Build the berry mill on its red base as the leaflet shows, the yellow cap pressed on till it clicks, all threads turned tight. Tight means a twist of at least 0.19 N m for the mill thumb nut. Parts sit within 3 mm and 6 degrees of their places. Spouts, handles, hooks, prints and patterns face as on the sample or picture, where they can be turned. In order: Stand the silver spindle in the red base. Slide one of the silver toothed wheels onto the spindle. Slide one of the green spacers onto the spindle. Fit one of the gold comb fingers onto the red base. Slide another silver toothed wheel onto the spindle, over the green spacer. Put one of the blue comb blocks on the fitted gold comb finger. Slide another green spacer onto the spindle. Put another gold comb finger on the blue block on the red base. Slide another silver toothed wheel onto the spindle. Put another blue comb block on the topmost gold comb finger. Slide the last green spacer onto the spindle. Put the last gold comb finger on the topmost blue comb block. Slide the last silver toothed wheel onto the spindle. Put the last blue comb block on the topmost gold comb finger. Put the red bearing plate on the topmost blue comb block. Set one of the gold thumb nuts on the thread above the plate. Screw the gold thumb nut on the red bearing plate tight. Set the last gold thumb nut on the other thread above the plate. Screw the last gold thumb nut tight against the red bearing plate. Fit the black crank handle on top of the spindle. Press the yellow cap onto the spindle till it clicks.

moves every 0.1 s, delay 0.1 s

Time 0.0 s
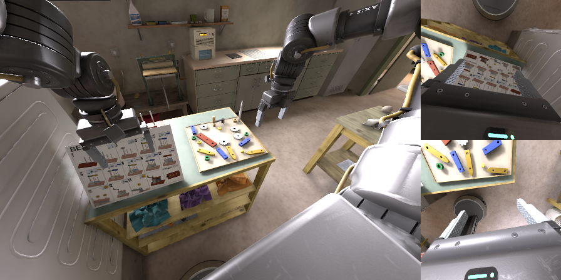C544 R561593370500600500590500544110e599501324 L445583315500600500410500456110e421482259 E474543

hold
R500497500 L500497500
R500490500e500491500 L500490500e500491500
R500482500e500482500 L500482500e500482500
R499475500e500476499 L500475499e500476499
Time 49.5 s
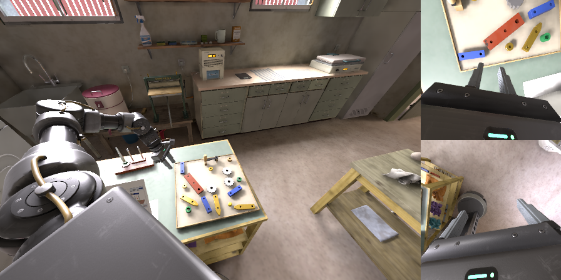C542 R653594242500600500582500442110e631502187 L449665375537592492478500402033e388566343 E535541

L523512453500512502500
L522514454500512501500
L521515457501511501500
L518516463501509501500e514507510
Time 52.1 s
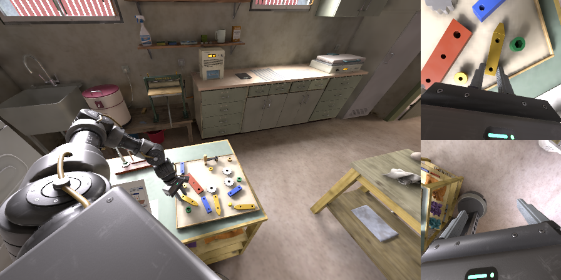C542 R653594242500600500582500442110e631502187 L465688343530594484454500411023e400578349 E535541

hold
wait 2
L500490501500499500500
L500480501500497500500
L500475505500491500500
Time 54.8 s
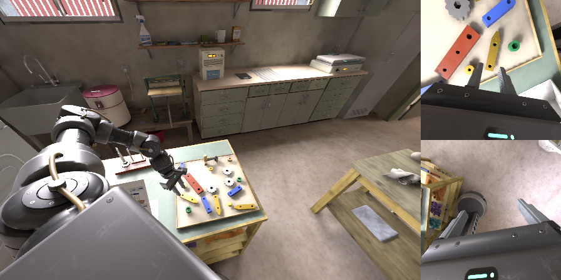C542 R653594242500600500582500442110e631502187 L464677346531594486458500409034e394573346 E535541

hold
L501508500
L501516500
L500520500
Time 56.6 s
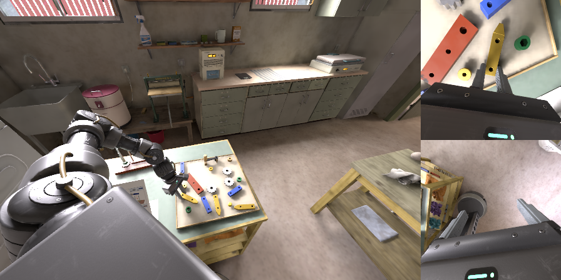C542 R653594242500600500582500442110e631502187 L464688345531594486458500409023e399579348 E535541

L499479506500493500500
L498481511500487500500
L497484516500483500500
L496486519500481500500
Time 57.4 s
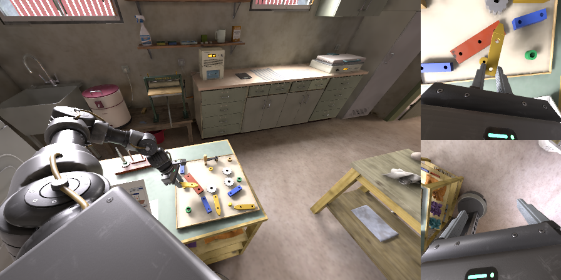C542 R653594242500600500582500442110e631502187 L462676356534594498495500400023e391572344 E535541

L493490517501481500500
L493490517500480500500
L492490517500480500500
L492491517501480500500
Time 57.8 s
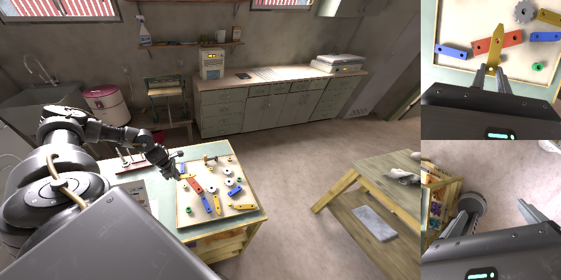C542 R653594242500600500582500442110e631502187 L459671364533594509524501403023e388570342 E535541

L492491516501481500500
L492491515500481500500
L491491515500480500500
L491491515501480500500e499494500
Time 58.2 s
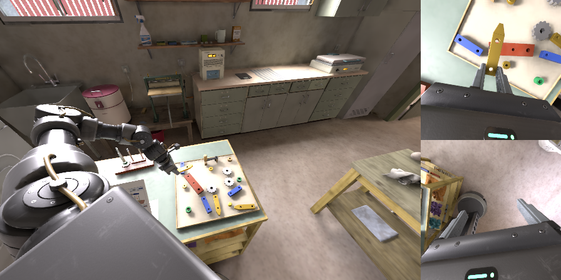C542 R653594242500600500582500442110e631502187 L455668371528594518551501414023e386568340 E535541

L490491514501481500500
L490491514501481500500
L490492513500480500500
L490492513500480500500
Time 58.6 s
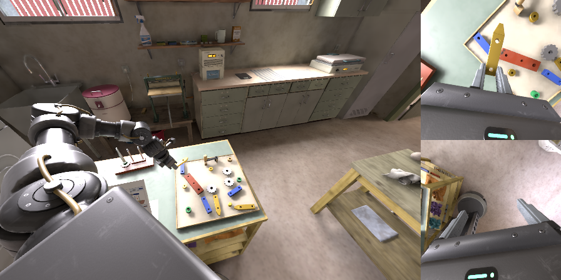C542 R653594242500600500582500442110e631502187 L451665377522594526573502432023e386567340 E535541

L489493513501481500500
L489492513501481500500
L489492512500480500500
L488492512500480501500
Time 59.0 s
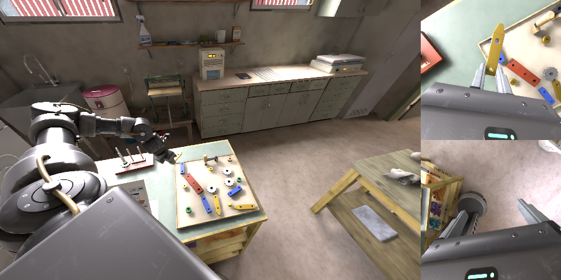C542 R653594242500600500582500442110e631502187 L447662382514594531590502456023e386566341 E535541

L488493512501480501500
L488493511501480500500
L487493510500481500500
L487492510500481501500
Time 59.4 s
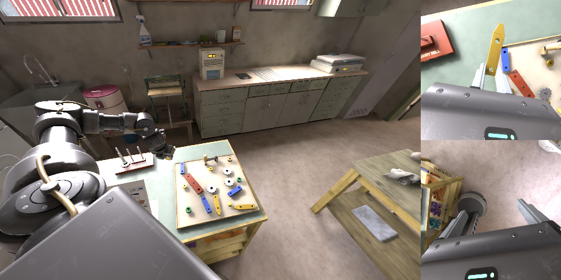C542 R653594242500600500582500442110e631502187 L441659387503594534599502484023e388566342 E535541

L487492510500481501500
L487493510501480500500
L487493509501480500500
L487493508500480501500e510496508
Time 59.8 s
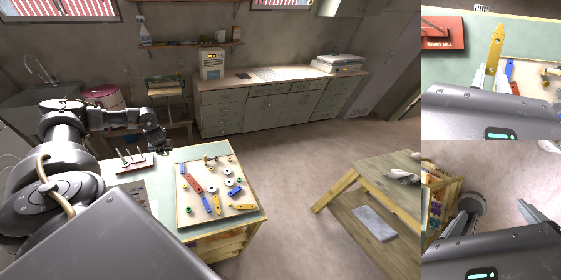C542 R653594242500600500582500442110e631502187 L436656392493594533599503513023e391566344 E535541

L486493508500480501500
L486493509500481501500
L486494508500481500500
L485493508500480500500
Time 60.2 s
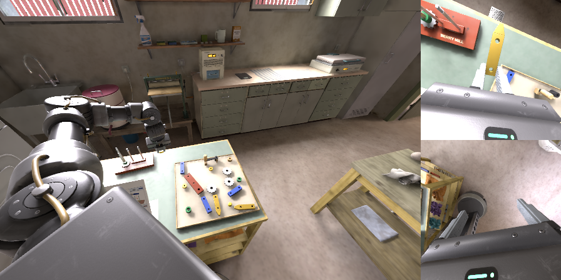C542 R653594242500600500582500442110e631502187 L430653396483594529591504541023e394564347 E535541

L484493507500480501500
L485494507500480501500
L485494507501481501500e508495506
L485494506500481501500e509489507
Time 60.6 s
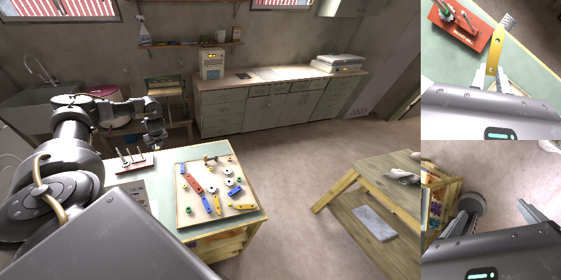C542 R653594242500600500582500442110e631502187 L424651399475594523576504565023e397564349 E535541

L484493506500480501500e511488508
L484494505500480501500e509489507
Re500500500 L482495505500480500500e509490506
L482495505500481500500e508492504
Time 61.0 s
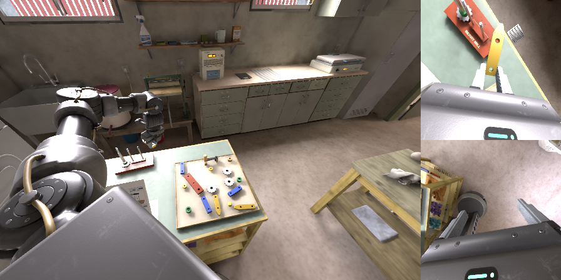C542 R653594242500600500582500442110e631502187 L417649401469594514553505584023e401560352 E535541

L482494505500481501500
L482495505500480501500
L482496504500480501500
L481496504500481501500e510496506
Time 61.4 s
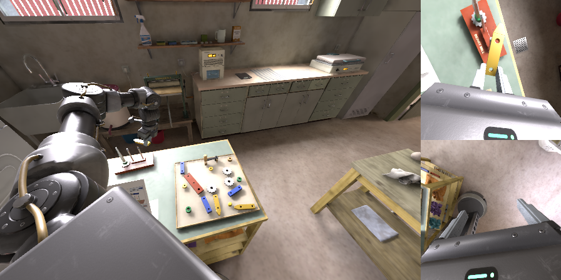C542 R653593242500600500582500442110e631502187 L409647404466594504527505596023e405558354 E535541

L480497503500481501500e512497506
L480498503500481501500e513501507
L479500502500480501500
L479502502500481500500
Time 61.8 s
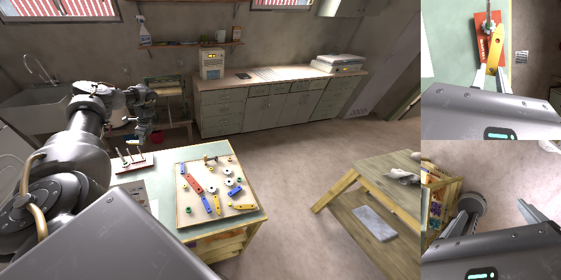C542 R653594242500600500582500442110e631502187 L401646405466594494499506600023e410558356 E535541

L482506500500483501500
L486509500500486501500
L493511500500491501500
L497512499500495501500
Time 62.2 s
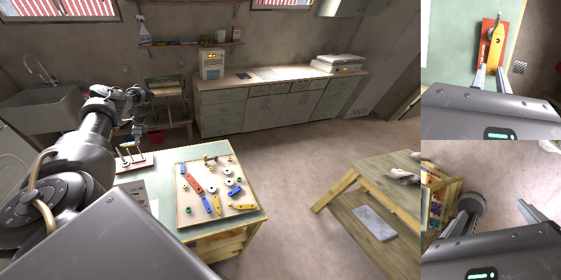C542 R653594242500600500582500442110e631502187 L394648406468594487476506597023e417563359 E535541

L499508499
hold
L500499500500500500500
hold
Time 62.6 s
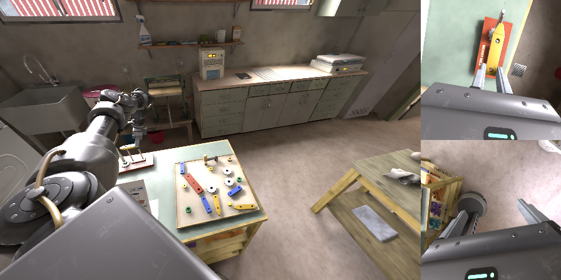C542 R653594242500600500582500442110e631502187 L392652405469594484469506595023e420567360 E535541

hold
hold
L500499499
L500500499
L500501499
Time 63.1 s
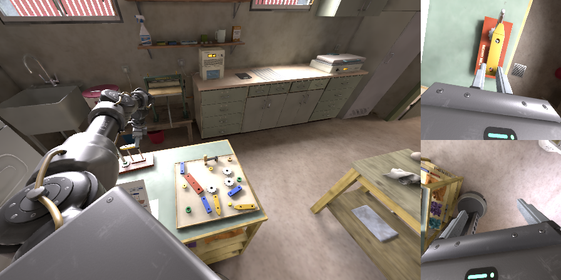C542 R653594242500600500582500442110e631502187 L393652406469594484469506595023e420567360 E535541

L501502499
L501503499
L500504500
L500504500
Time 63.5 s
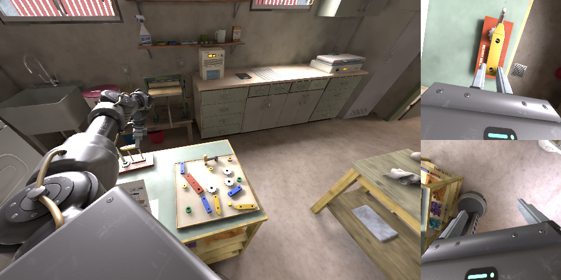C542 R653594242500600500582500442110e631502187 L393653405469594484469506595023e420567360 E535541

L500505500
L500505500
L500505500
L500503500
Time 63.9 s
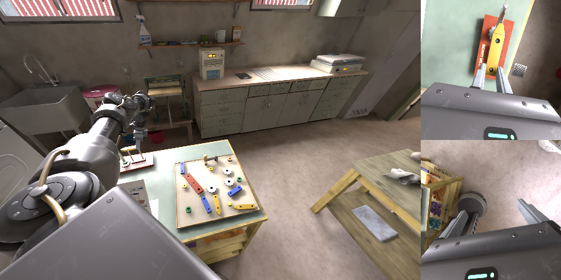C542 R653594242500600500582500442110e631502187 L393656405469594484469506595023e421569360 E535541

L500502500500500500500
L500501500
hold
L500500500
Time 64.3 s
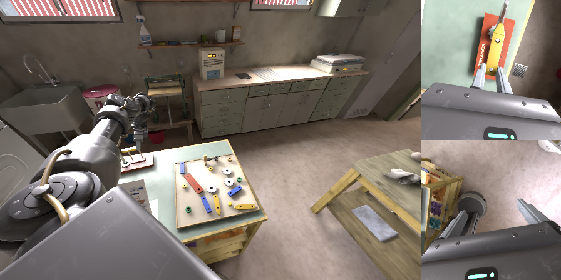C542 R653594242500600500582500442110e631502187 L393657406469594484469506595023e422571360 E535541

L500501500
L500501500
L500501500
L500501500
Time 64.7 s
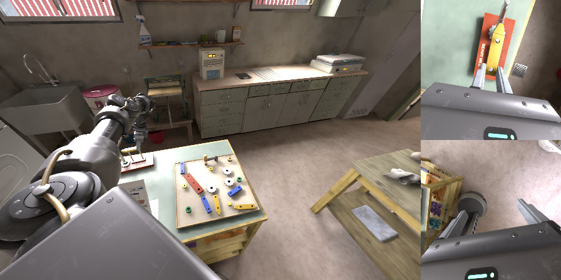C542 R653594242500600500582500442110e631502187 L393658405469594484469506595023e422571360 E535541

hold
hold
L500508499503500501500
L500518499506500502500
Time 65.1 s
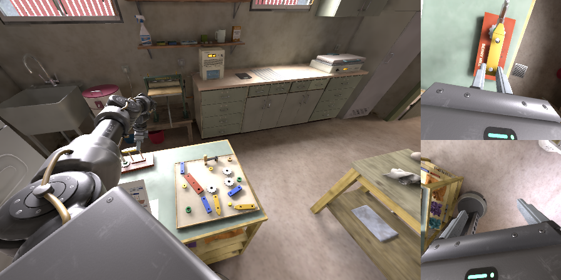C542 R653594242500600500582500442110e631502187 L393658405469594484469506595023e422572360 E535541

L500527499
L500532500
L501535500
L501533500
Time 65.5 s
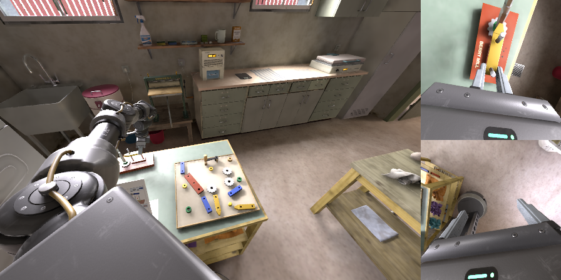C542 R653593242500600500582500442110e631502187 L393667405468594489469500595023e420576359 E535541

L501525500
L500516500501500500510
L500508500501500500506
hold
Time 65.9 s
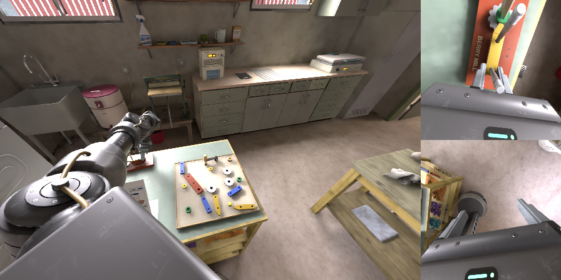C542 R653594242500600500582500442110e631502187 L392680405468594489469500595023e428588358 E535541

hold
hold
hold
hold
